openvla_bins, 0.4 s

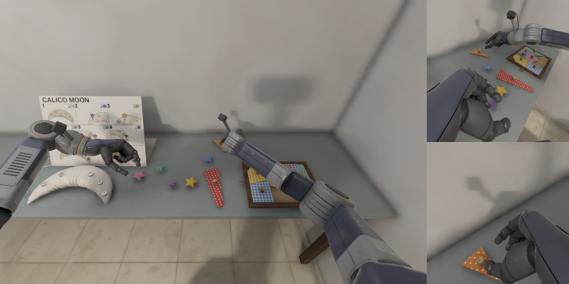R 66 -17 828, -43 18 88, 79 -41 47, 18, tips 15 24 124, 15 70 126, 6 44 74, -10 40 66, -21 39 59. L -262 80 555, 62 78 7, -60 53 -60, 17, tips 15 -24 124, 15 -69 125, 6 -44 74, -10 -40 66, -22 -39 59. Base. Head 0 41. Camera 1359, 0 -75 -66

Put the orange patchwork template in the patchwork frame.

110 135 152 128 128 128 48 128 128 128 128 128 128 128 128 128 128 128 128 128 128 128 128 128 128 128 128 128 44 128 128 128 128 128 128 128 128 128 128 128 128 128 128 128 128 128 128 128 128
